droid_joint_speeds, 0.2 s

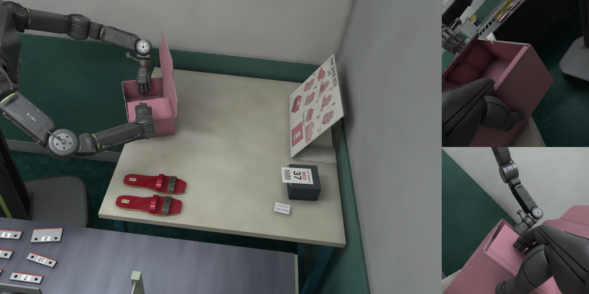R joints 44 37 -47 69 120 -69 -85, 540 -135 907, 2 50 -87, 3 87 50, 62, tips 13 2 104, 18 76 105, 3 78 105, -10 77 102, -23 76 91. L joints 64 22 -75 46 103 -75 -91, 576 139 836, 2 8 -100, 27 96 8, 2, tips 16 -38 103, 16 -54 104, 4 -51 103, -10 -48 102, -23 -50 91. Torso joints 759. Base. Camera 477 -1431 2045, 22 67 -71, 97 -25 6

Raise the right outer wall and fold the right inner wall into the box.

[0.06, -0.15, 0.01, -0.23, 0.03, -0.12, -0.12, 0.22, 0.000, 0.000, 0.000, 0.000, 0.000, 0.000, -0.002, 0.000, 0.006, 0.000, 0.000, 0.000, 0.000, 0.000, 0.000, 0.00, 0.00, 0.00, 0.00, 0.00, 0.00, 0.00, 1.00, 0.000, 0.000, 0.000, 0.000, 0.000, 0.000, 0.000, 0.000, 0.000, 0.000, 0.000, 0.000, 0.000, 0.000, 0.000, 0.000, 0.000, 0.000, 0.00]
